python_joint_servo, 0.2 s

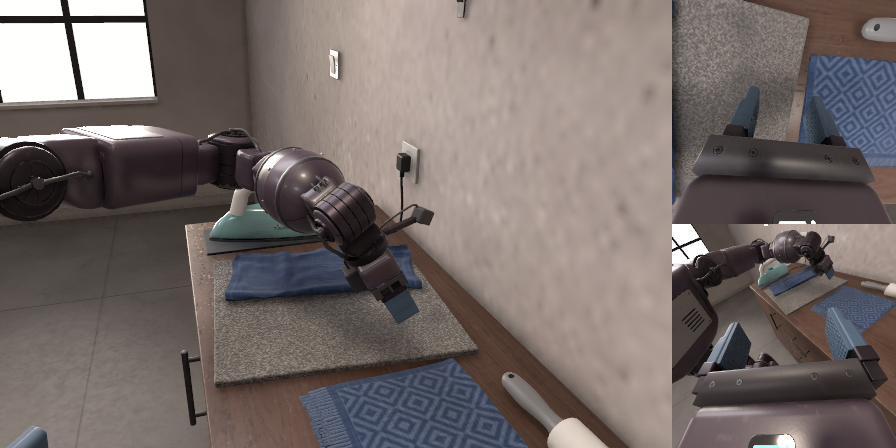R joints 53 37 -11 115 -60 68 -35, 537 -61 1164, -25 97 -7, 97 24 -8, 94. L joints 21 82 -6 113 -127 83 73, 583 518 964, 37 33 -87, 66 -75 -1, 56. Torso joints 184. Camera 832 -159 1395, -43 81 -39, 88 47 1
right.servo_j([0.932, 0.642, -0.184, 2.010, -1.049, 1.184, -0.603])
right.gripper.move(0.094)
left.servo_j([0.372, 1.434, -0.113, 1.980, -2.221, 1.441, 1.269])
left.gripper.move(0.056)
torso.move(0.184)

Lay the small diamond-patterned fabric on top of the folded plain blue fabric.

left.servo_j([0.471, 1.362, -0.207, 2.001, -2.275, 1.498, 1.312])
